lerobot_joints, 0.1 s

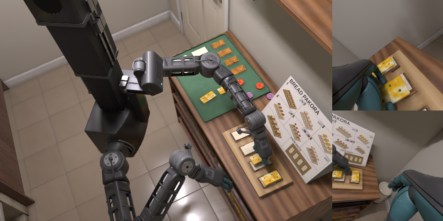R joints 90 68 -58 128 -102 96 -124, 452 -252 1135, 0 0 -100, 100 0 0, 96, tips 15 -12 123, 21 106 124, 4 106 125, -13 107 122. L joints 81 23 -94 73 89 -45 -7, 632 4 853, -1 1 -100, -56 83 2, 26, tips 16 -19 107, 17 -75 107, 7 -45 65, -10 -42 58. Torso joints 283. Base. Camera 541 -691 2404, -23 49 -84, 97 21 -14
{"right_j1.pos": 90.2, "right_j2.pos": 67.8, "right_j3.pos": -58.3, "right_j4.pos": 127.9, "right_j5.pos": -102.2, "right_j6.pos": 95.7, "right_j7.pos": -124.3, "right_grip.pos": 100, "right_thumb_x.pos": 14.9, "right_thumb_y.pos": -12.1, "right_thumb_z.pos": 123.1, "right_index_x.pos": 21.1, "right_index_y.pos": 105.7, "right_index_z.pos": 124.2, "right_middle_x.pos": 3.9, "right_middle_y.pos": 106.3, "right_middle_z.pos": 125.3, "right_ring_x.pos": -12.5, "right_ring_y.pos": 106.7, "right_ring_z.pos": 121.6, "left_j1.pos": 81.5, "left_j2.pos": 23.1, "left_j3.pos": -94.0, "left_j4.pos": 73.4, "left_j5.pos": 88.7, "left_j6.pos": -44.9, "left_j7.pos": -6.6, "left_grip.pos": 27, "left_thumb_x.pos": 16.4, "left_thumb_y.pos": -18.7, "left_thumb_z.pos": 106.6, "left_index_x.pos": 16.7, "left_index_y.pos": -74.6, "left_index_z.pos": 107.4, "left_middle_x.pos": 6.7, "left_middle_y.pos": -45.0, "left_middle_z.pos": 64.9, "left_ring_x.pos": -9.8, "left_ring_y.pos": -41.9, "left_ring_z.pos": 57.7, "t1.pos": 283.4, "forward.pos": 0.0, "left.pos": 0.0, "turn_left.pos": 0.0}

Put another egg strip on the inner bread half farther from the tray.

{"right_j1.pos": 90.1, "right_j2.pos": 67.9, "right_j3.pos": -58.3, "right_j4.pos": 128.0, "right_j5.pos": -102.2, "right_j6.pos": 95.6, "right_j7.pos": -124.2, "right_grip.pos": 100, "right_thumb_x.pos": 14.9, "right_thumb_y.pos": -12.0, "right_thumb_z.pos": 123.1, "right_index_x.pos": 21.1, "right_index_y.pos": 105.6, "right_index_z.pos": 124.2, "right_middle_x.pos": 3.9, "right_middle_y.pos": 106.3, "right_middle_z.pos": 125.3, "right_ring_x.pos": -12.6, "right_ring_y.pos": 106.7, "right_ring_z.pos": 121.6, "left_j1.pos": 80.0, "left_j2.pos": 19.8, "left_j3.pos": -93.9, "left_j4.pos": 69.4, "left_j5.pos": 88.2, "left_j6.pos": -43.8, "left_j7.pos": -7.5, "left_grip.pos": 11, "left_thumb_x.pos": 16.4, "left_thumb_y.pos": -22.1, "left_thumb_z.pos": 105.5, "left_index_x.pos": 17.3, "left_index_y.pos": -69.9, "left_index_z.pos": 106.3, "left_middle_x.pos": 6.7, "left_middle_y.pos": -45.0, "left_middle_z.pos": 64.8, "left_ring_x.pos": -9.8, "left_ring_y.pos": -42.0, "left_ring_z.pos": 57.6, "t1.pos": 283.3, "forward.pos": 0.0, "left.pos": 0.0, "turn_left.pos": 0.0}
